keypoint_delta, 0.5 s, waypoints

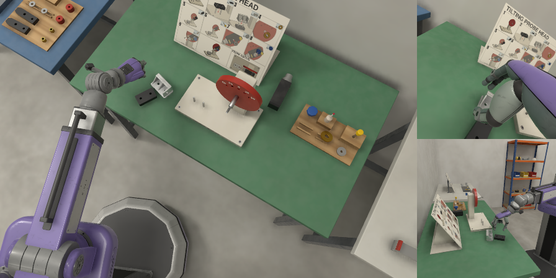R -295 1081 570, -3 98 20, 69 -13 71, 46, tips 15 17 122, 24 79 123, 6 79 123, -9 32 79, -18 32 70. Base. Camera 1201, -1 96 27, 100 1 0

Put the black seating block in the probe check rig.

R501501487542509453494492534t500487500i500512499m500513500r500500500l500500501
